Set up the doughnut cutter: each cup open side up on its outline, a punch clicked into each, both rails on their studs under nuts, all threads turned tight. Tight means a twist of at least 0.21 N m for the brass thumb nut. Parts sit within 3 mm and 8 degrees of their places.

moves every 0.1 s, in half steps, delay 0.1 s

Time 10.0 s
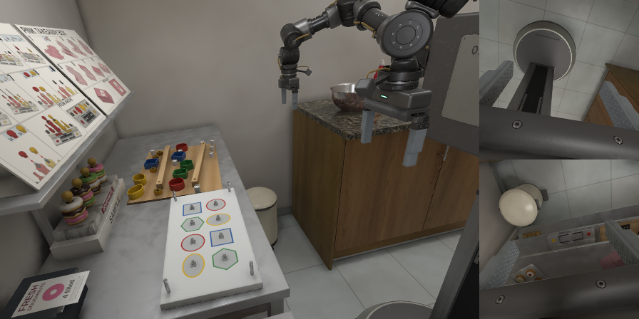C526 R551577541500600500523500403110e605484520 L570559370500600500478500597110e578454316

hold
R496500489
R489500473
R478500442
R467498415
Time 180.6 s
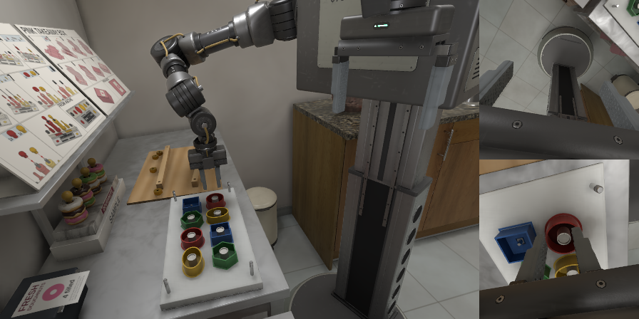C526 R468606428500600500598500518033e444509476 L546529338500600500439500579110e577422297

R476500621
R474500622
R475500620500498500500
R475500620
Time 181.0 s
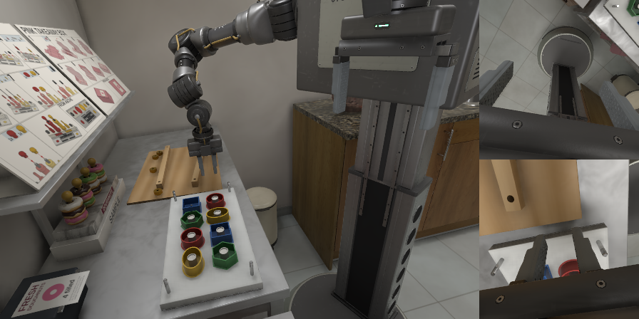C526 R464606451500600500598500519033e454505502 L546529338500600500439500579110e577422297

R476500618
R476500621
R476500621
R475500620
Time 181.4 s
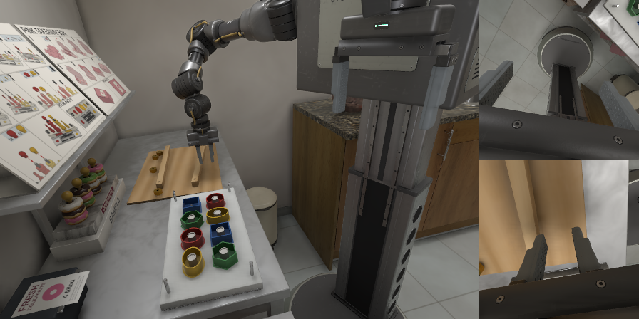C526 R459606474500600500598500520033e467498521 L546529338500600500439500579110e577422297

R475498620500498500500
R474498622e558476546 Le500500500
R475500620
R475500620
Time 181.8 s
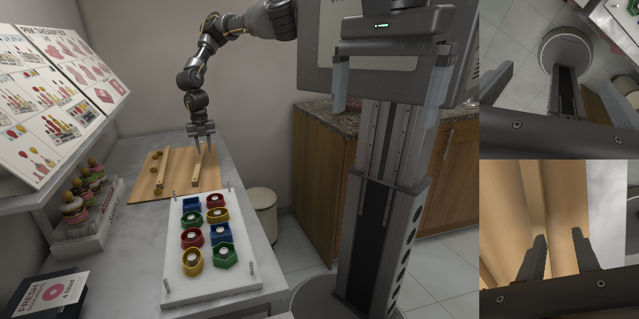C526 R454606497501600500598499521033e479492532 L546529338500600500439500579110e577422297

R478500620502498501500
R475498623
R475500620
R475500620
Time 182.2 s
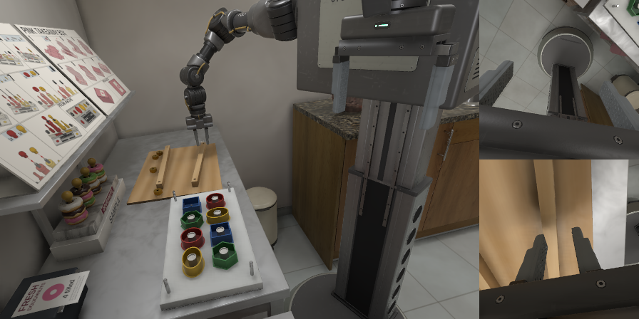C526 R449606520500600500598500522033e486489536 L546529338500600500439500579110e577422297

R475502620500498500500e497508500
R476506616
R478516604
R485528584
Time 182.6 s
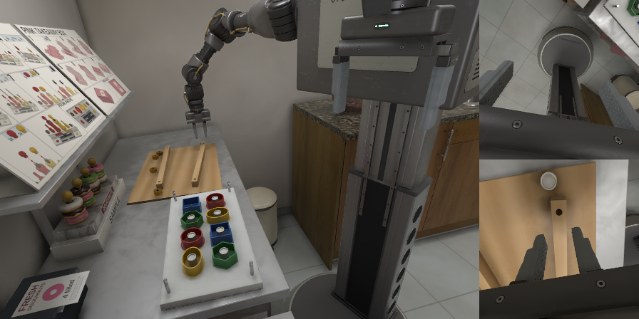C526 R444606543500600500597500522033e486490536 L546529338500600500439500579110e577423297

R489534553
R494532526
R498520506
hold
